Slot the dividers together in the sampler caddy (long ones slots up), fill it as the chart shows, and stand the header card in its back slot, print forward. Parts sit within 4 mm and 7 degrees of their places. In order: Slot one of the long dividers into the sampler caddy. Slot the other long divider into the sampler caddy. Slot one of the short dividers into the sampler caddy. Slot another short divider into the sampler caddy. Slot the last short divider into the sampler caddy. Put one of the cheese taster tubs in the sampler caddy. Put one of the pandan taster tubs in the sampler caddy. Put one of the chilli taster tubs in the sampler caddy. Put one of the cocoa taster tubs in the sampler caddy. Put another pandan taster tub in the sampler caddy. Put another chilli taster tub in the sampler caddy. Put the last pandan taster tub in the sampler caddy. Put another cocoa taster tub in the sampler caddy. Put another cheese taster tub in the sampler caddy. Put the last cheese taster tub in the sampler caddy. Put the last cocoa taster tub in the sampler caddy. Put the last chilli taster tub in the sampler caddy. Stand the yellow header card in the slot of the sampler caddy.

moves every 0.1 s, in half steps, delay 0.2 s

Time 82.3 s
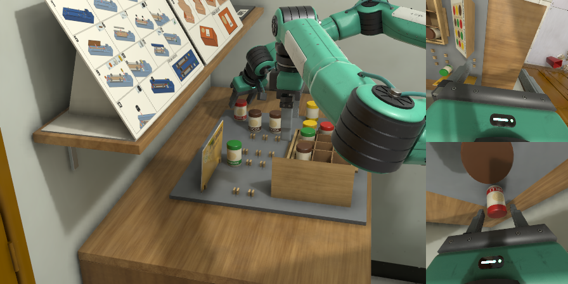C526 R521664654474585547413500451059e623586641 L539613495500600500473500404110e555571404

hold
hold
R504498499500500500496
R504494499
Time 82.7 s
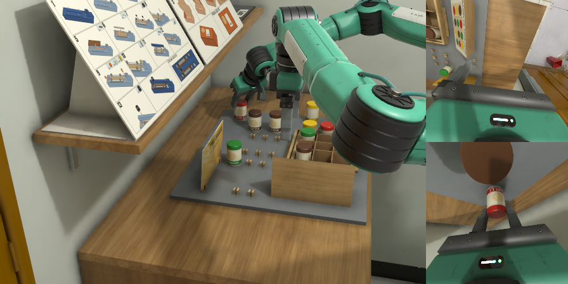C526 R521664654474585546413500451042e623586641 L539613495500600500473500404110e555571404

R504474499
R503450497
R512426480500506500500
R523416461500512500500
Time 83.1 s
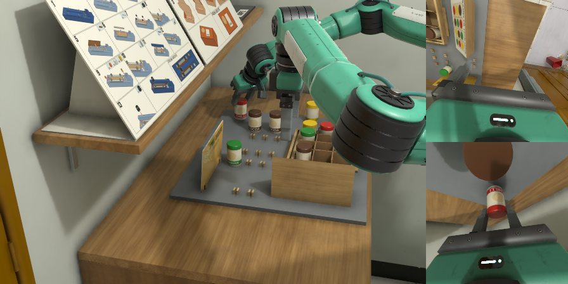C526 R521659654474585546413500451041e624584641 L539613495500600500473500404110e555571404

R537422436500516500500e507452495
R549440421500516500500e505462496
R554458408500518500500e499466492
R556472406499520498500e494476490
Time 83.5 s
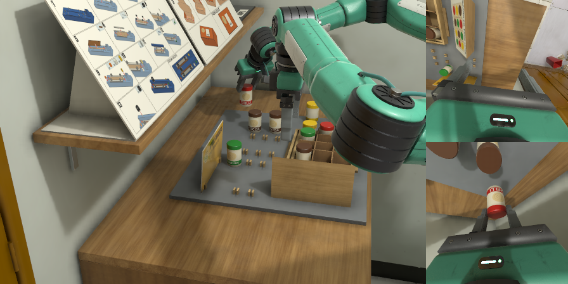C526 R526646644477585548409499459041e626577642 L539613495500600500473500404110e555571404

R557480403499520498500
R558486400499520498500
R559490398500520500500
R559494398500520500500
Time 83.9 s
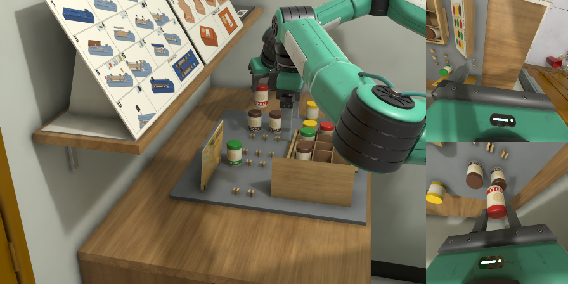C526 R537640625484585551404500471041e626571641 L539613495500600500473500404110e555571404

R560498400499520498500
R559498398499520498500
R558500400499518498500
R558504400500518500500e457492461
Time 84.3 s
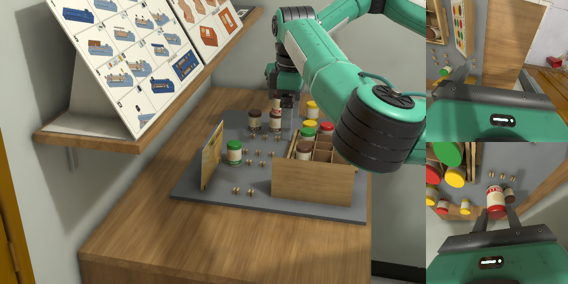C526 R549639605492585553401500485041e622568637 L539613495500600500473500404110e555571404

R555508404500516500500e456494459
R550510412499514498500e459496460
R539516434497510499500e466492462
R525518458498508501500e477482468
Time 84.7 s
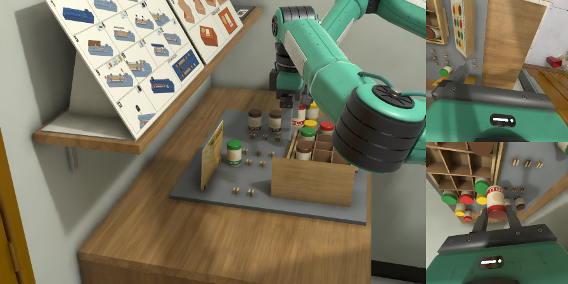C526 R560640585498584553400499497041e614567629 L539613495500600500473500404110e555571404

R514512482500504500500e488486479
hold
hold
hold
